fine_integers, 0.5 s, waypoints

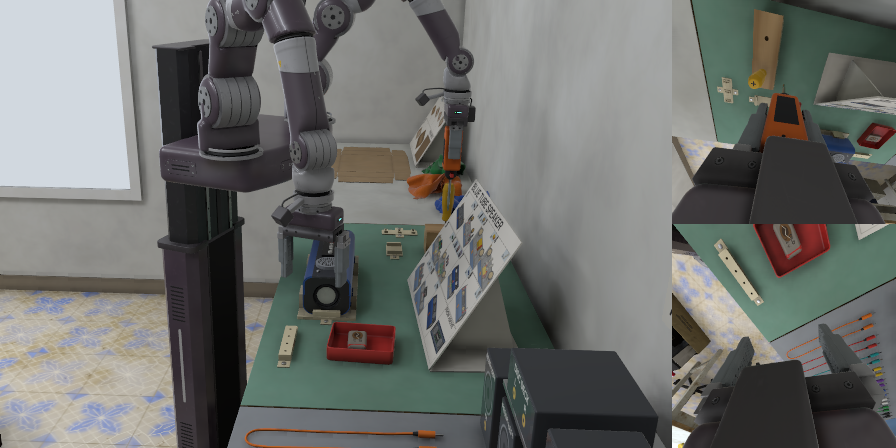R 328 -361 211, 0 0 -100, 100 1 0, 94. L 407 301 298, 0 1 -100, 34 -94 -1, 46. Base. Camera 803 -1381 697, -37 87 -33, 92 39 1
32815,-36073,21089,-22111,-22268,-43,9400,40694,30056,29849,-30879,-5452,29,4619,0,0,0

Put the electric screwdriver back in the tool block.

33073,-36029,21001,-22104,-22273,-40,9400,41006,30100,29823,-30882,-5447,56,3616,-41,8,1
